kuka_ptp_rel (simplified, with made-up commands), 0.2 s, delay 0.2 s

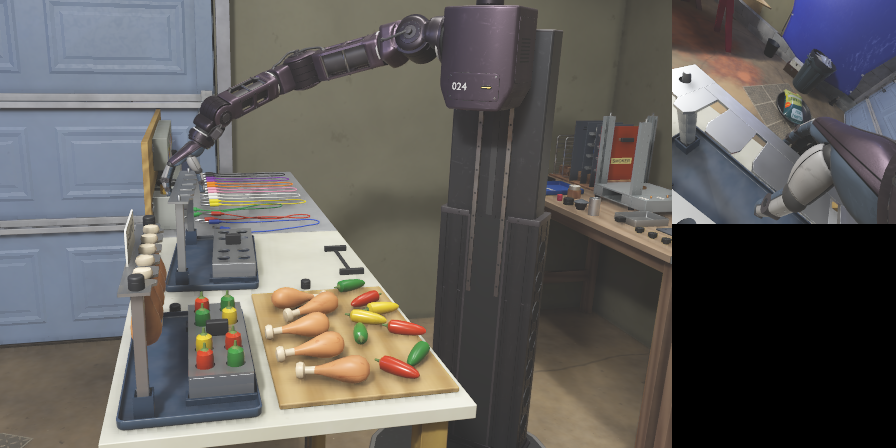R joints 19 76 -36 67 64 -41 44, 426 -589 194, 0 11 -99, 70 -71 -8, 62, tips 13 -1 105, 18 77 105, 3 70 106, -10 73 103, -23 77 91. Torso joints 844. Base. Camera 1515 524 535, -82 -51 -27, -54 84 2

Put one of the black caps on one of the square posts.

PTP_REL {A1 0.02, A2 0.27, A3 0.06, A4 0.24, A5 0.16, A6 -0.18, A7 0.01}
GRIP(67.5)
